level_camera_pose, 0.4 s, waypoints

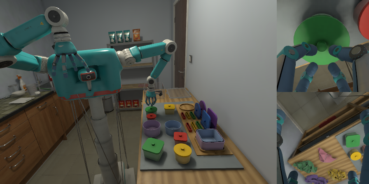R -308 99 607, 0 100 0, 99 0 15, 126, tips 0 -73 123, 72 0 123, 0 72 123, -72 0 123. L 64 518 1093, -6 100 2, 29 4 -96, 28, tips 0 21 123, 20 0 123, 0 -20 123, -21 0 123. Base. Camera 1485, -3 34 94, 100 9 0
R423525402500600500599500515126t500500500i500500500m500500500r500500500 L516630523494600502529504404028t500500500i500500500m500500500r500500500 B500500500

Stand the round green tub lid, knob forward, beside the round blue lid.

L516637524494600502529504404019t500493501i495500500m500505500r507500501
